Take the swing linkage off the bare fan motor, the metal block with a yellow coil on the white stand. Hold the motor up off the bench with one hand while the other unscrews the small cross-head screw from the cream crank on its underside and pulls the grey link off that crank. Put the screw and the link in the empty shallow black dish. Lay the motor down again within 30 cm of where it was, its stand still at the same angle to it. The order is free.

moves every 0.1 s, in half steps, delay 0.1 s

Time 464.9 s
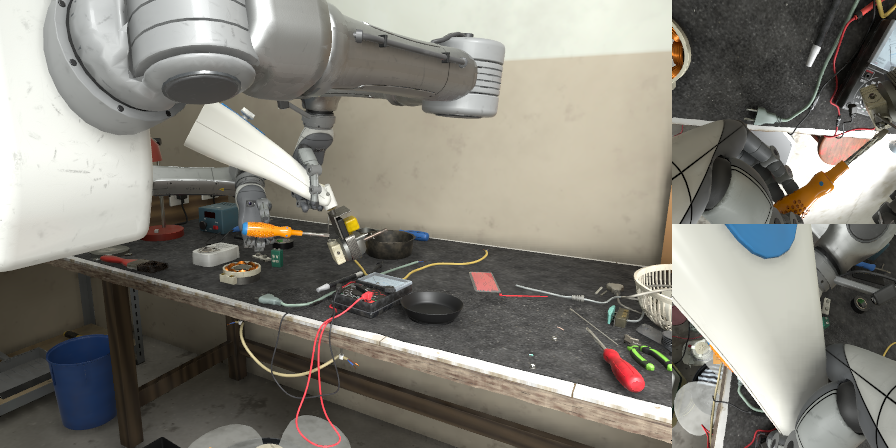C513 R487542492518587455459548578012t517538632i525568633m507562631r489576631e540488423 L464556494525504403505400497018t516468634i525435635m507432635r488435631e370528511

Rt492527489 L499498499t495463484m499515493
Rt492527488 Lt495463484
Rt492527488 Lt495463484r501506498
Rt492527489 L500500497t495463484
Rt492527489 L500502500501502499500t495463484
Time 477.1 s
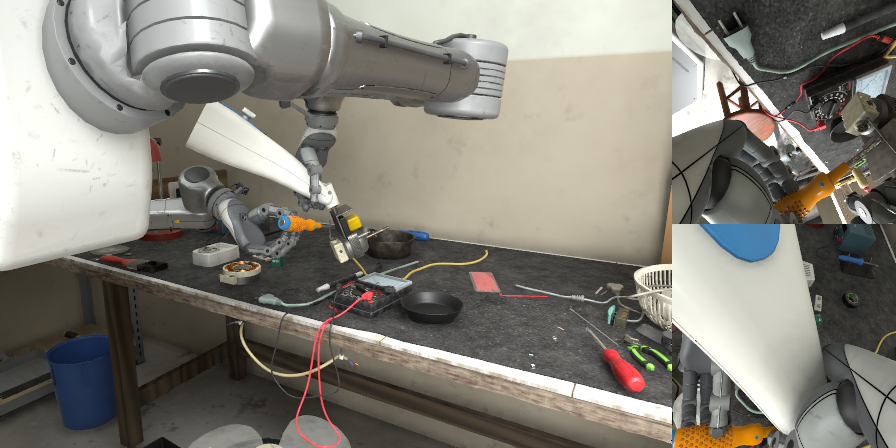C513 R487542492513588454464547581009t517539631i526567634m507561631r490574630e541488422 L478551479586476455487404526018t515469634i525436635m508433635r489435631e346547495

Rt492527488r500488496 L509496483493482498500t493463483
Rt492527488 L512494483494482497500t493463483
Rt492527488 L512494483493482498500t493463483
Rt492527488 L510492482493482498500t493463483
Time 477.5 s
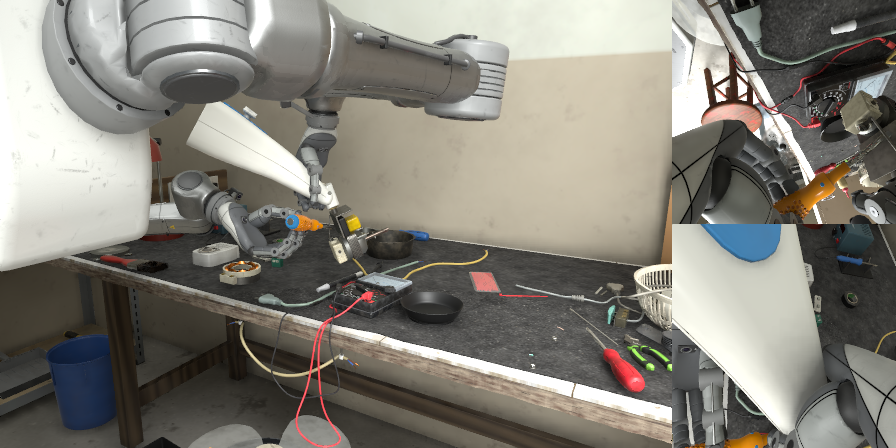C513 R487542492511588454465547581009t517539631i526567634m507561631r490574630e541488422 L481550477591472469481406529018t515469633i526436635m508433635r489435631e345549492

Rt492527488 L509494483493482498500t493463484
Rt492527488 L510494482493482498500t493463484
Rt492527488 L512494483493482498500t493463484
Rt492527488 L512494483493482498500t493463483
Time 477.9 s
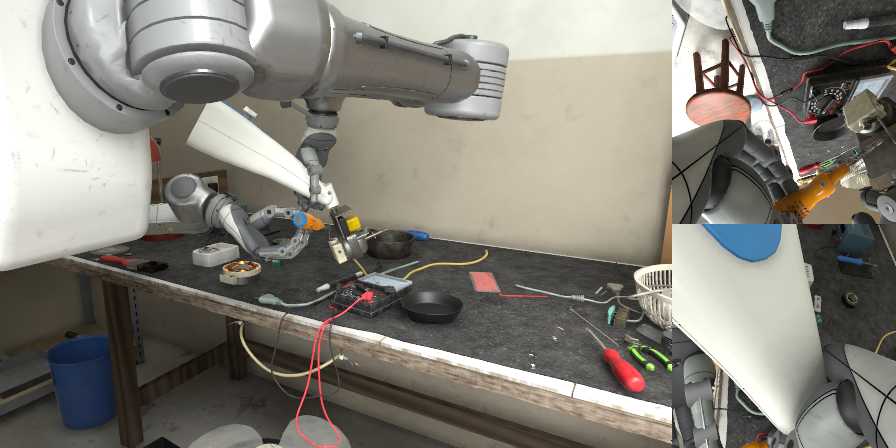C513 R487542492511588454464547581009t517539631i526567634m507561631r490574630e541488422 L483549475594470481477408532018t515469633i526436635m508433635r489435631e345550492

Rt492527488 L512496480493482498500t493463483
Rt492527488 L512496480493482498500t493463483
Rt492527488 L512494480493482498500t493463484
Rt492527488 L512494486494484500500t493463484m498515492
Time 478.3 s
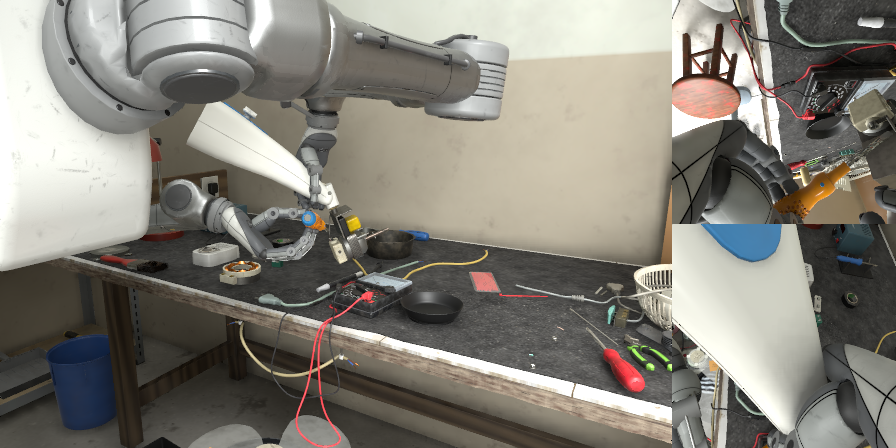C513 R487542492511588454464547581009t517539631i526567634m507561631r490574630e541488422 L486549472595468497471410533018t515469633i526436635m508433635r489434631e347553489

Rt492527488 L507498490497488500500t493463484
Rt492527488 L504500496497494500500t493463484
Rt492527488 Lt493463483
Rt492527488 L500498497t493463483
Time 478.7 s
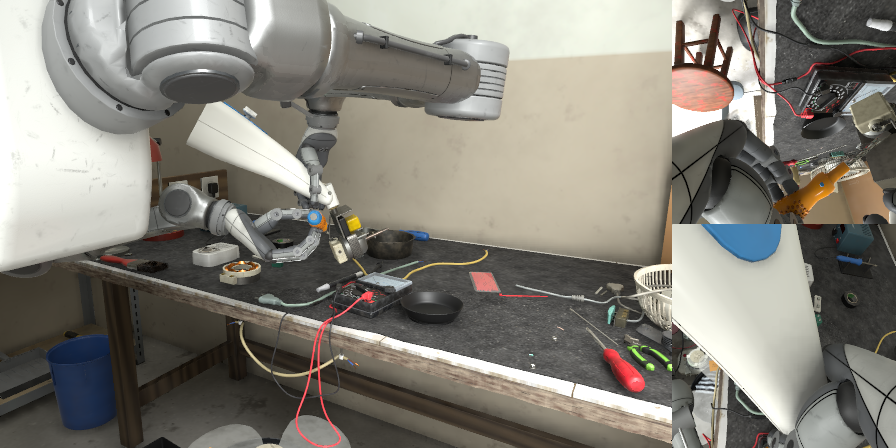C513 R487542492511588454465547581009t517539631i526567634m507561631r490574630e541488422 L488549471594468505468411533018t515469633i525436635m506433634r489435631e349559482

Rt492527488 Lt493463484
Rt492527488 Lt493463484
Rt492527488 Lt493463484
Rt492527488 Lt493463484
Rt492527488i499490497 L499496496t493463484
Rt492527488 Lt493463484e501494507
Rt492527488 L497496497t493463484
Rt492527488i499492498 Lt493463484
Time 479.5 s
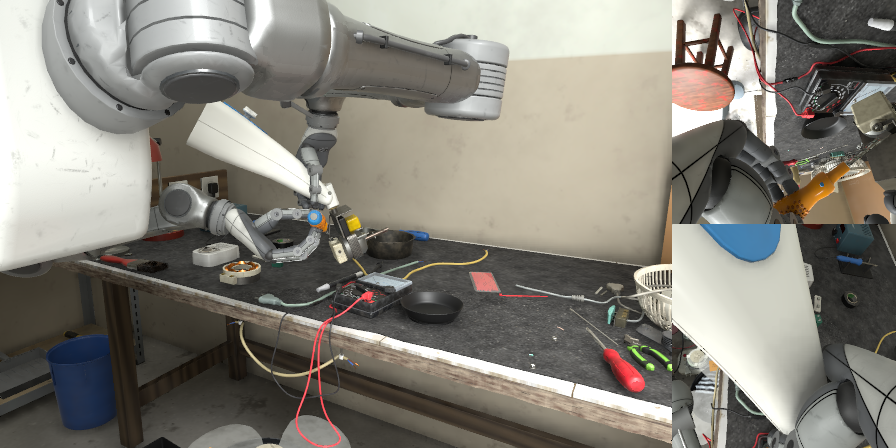C513 R487542492511588454465547581008t517539631i526566633m507561631r490574630e541488422 L487548471595468505468411533018t515469633i525436635m506433634r489435631e350559483

Rt492527488i499493499 Lt493463484
Rt492527488 L501496496t493463484
Rt492527488 L506492492499496499500t493463484
Rt492527488i498491498 L510488487496492499500t493463484
Rt492527488 L500492489500504500500t493463484
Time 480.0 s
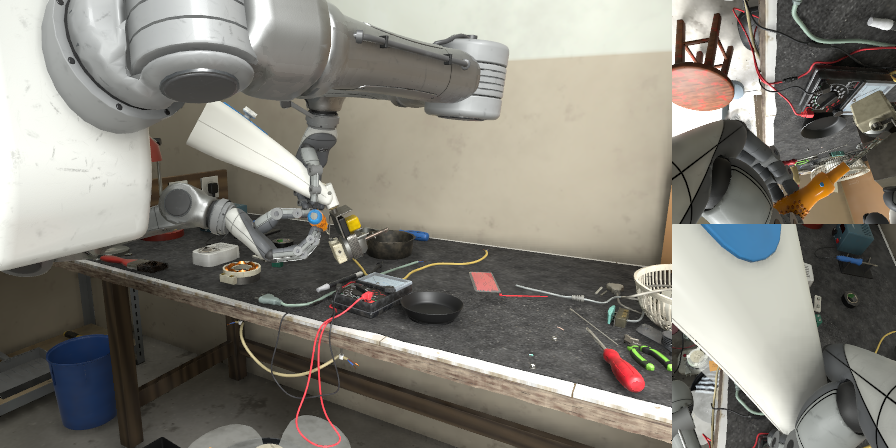C513 R487542492511588454465547581009t517539631i526567634m507561631r490574630e541488422 L488548471594467506467412534018t515469633i525436635m506433634r489435631e350559482

Rt492527488 L483500497507520502500t493463484
Rt492527488i499490497 L469508508514532503500t493463484
Rt492527488 L463512516515536504500t493463484
Rt492527488 L466512522515536504500t493463484
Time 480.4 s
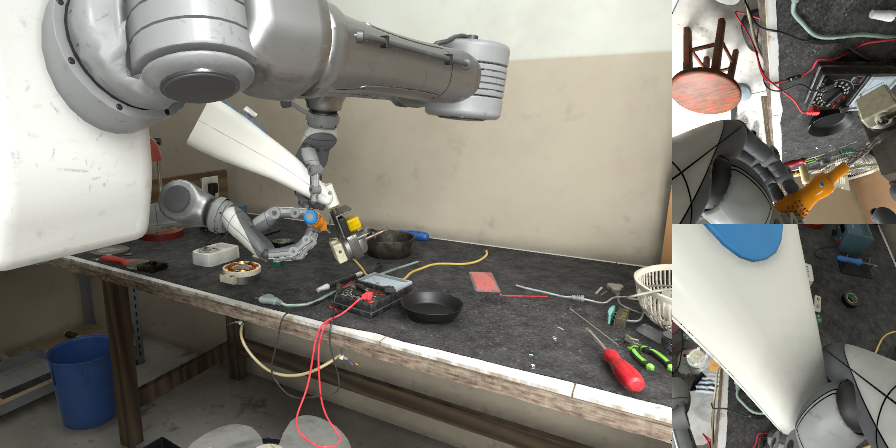C513 R487542492511588454465546581009t517539631i525567633m507561631r490574630e541488422 L486548469595468494472410534018t515469633i525436635m506433634r489435631e348552490

Rt492527488i499492498 L467510521516536502500t493463484
Rt492527488 L469506519516538502500t493463484
Rt492527488 L469506519516538502500t493463484
Rt492527488 L473504524516538502500t493463484
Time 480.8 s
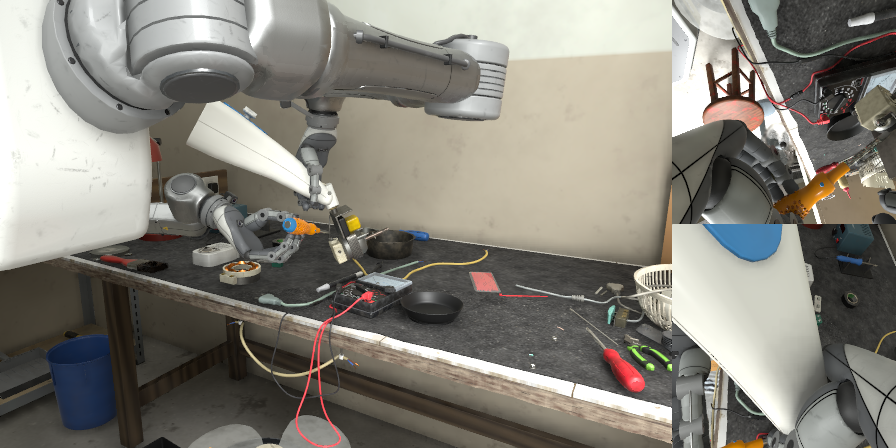C513 R487542492511588454465547581008t517539631i525566633m507561631r490574630e541488422 L479551473591473467483406530018t515469633i525436635m506433634r489435631e343544496

Rt492527488 L474506525516538502500t493463484
Rt492527488 L474504528516538502500t493463484
Rt492527488 L477502528515538504500t493463484
Rt492527488 L480502531515538504500t493463484
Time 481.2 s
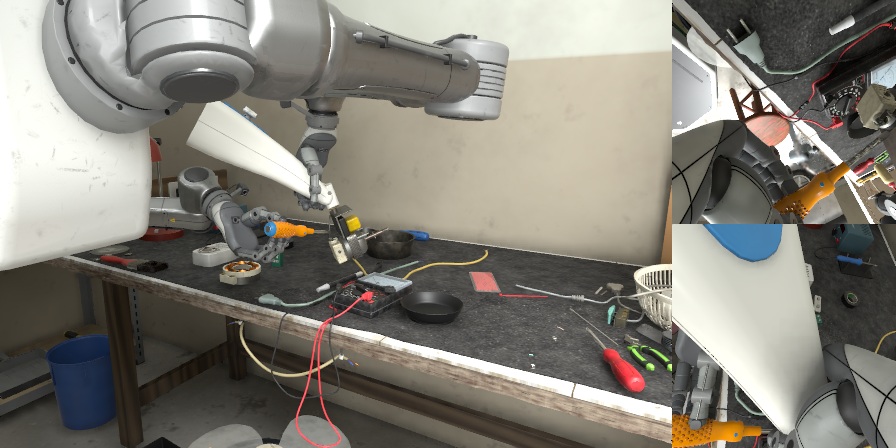C513 R487542492511588454465547581008t517539631i525566633m507561631r490574630e541488422 L472553477578479441492403523018t515469633i525436635m506433634r489435631e345540499

Rt492527488 L484502532517538503500t493463484
Rt492527488 L485500534517538503500t493463484
Rt492527488 L488498534515536504500t493463484
Rt492527488 L490498535515538504500t493463484
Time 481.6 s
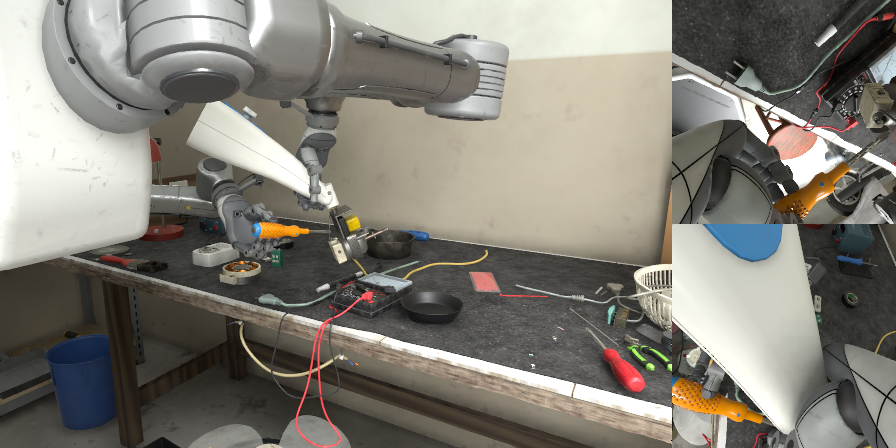C513 R487542492511588454465547581008t517539631i525566633m507561631r490574630e541488422 L468554484560488421499401514018t515469633i525436635m506433634r489435631e352534506

Rt492527488 L492498535515538504500t493463484
Rt492527488 L495496535517538503500t493463484
Rt492527488 L498496535517538503500t493463484
Rt492527488 L500496534517536503500t493463484
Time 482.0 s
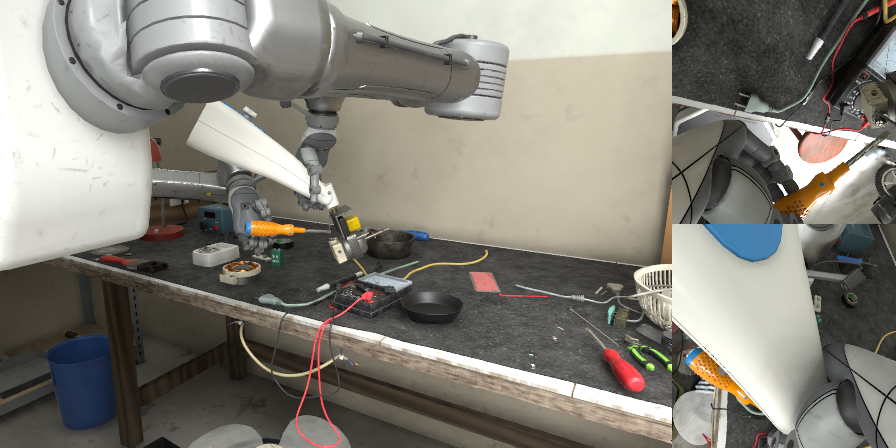C513 R487542492511588454465547581008t517539631i525566633m507561631r490574630e541488422 L465554491537498407504400504018t515469633i525436635m506433634r489435631e363526511

Rt492527488i499493499 L501494533515534504500t493463484
Rt492527488 L503496520513524504500t493463484
Rt492527488 L501496507t493463484
Rt492527488i499491498 Lt493463484
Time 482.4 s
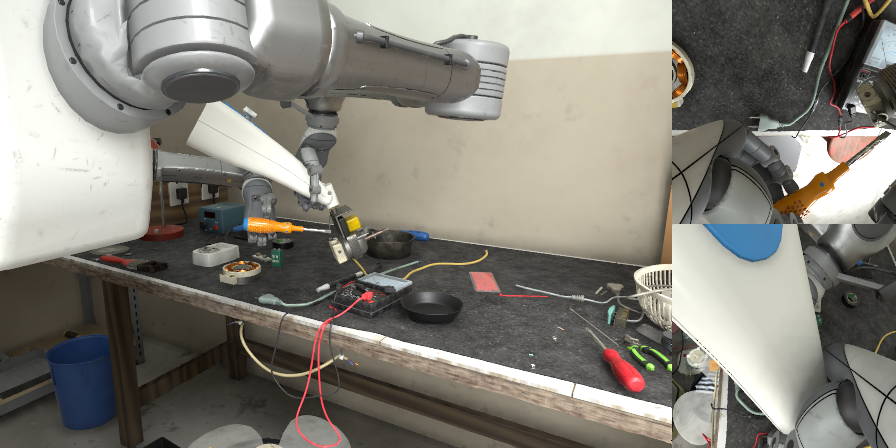C513 R487542492511588454465547581009t517539631i525567634m507561631r490574630e541488422 L464554498515508401505400493018t515469633i525436635m506433634r489435631e376519514

Rt492527488 Lt493463484
Rt492527488 L500498497t493463484
Rt492527488 L501502504501504501500t493463484
Rt492527488 L504506513506508503500t493463484
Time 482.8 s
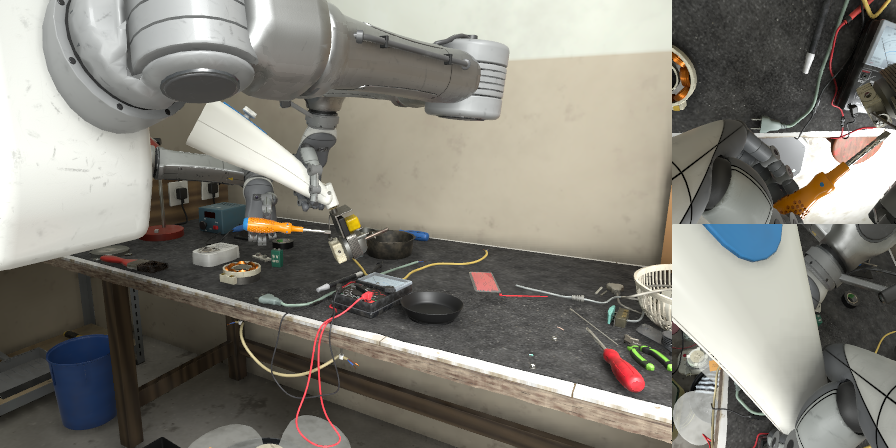C513 R487542492511588454465547581009t517539631i525567634m507561631r490574630e541488422 L464554498514509401506400492018t515469633i525436635m506433634r489435631e376518515

Rt492527488 L504504516506510503500t493463484
Rt492527488 L504500510506510503500t493463484
Rt492527488 L501500501t493463484
Rt492527488 Lt493463484
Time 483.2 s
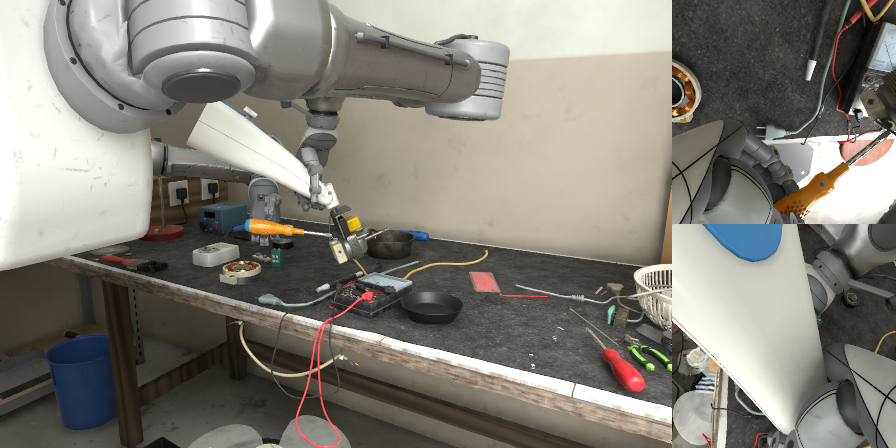C513 R487542492511588454465547581009t517539631i525567634m507561631r490574630e541488422 L465556501508512401507401489018t515469633i525436635m506433634r489435631e381516515

Rt492527488 L499500496t493463484
Rt492527488 L500500494t493463484
Rt492527488 L500500492t493463484
Rt492527488 Lt493463484
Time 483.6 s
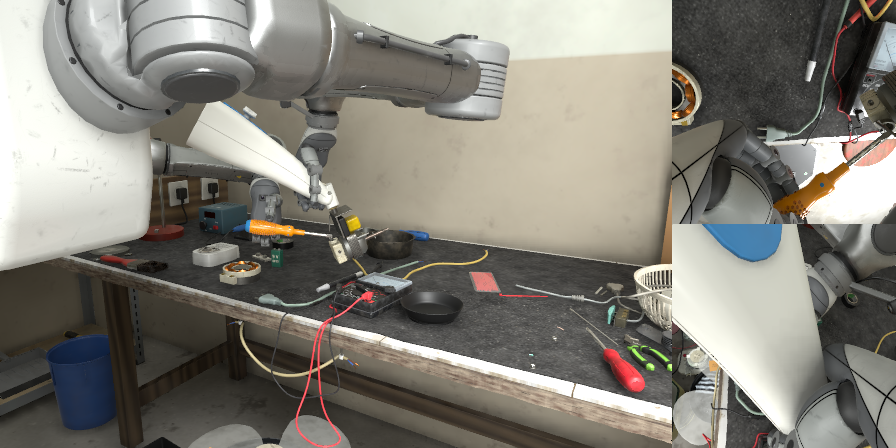C513 R487542492511588454465547581009t517539631i525567634m507561631r490574630e541488422 L465556501507512401507401488018t515469633i525436635m506433634r489435631e382516515

Rt492527488 Lt493463484
Rt492527488 L499498496t493463484
Rt492527488 L499500496500498500500t493463484
Rt492527488 L500502497t493463484
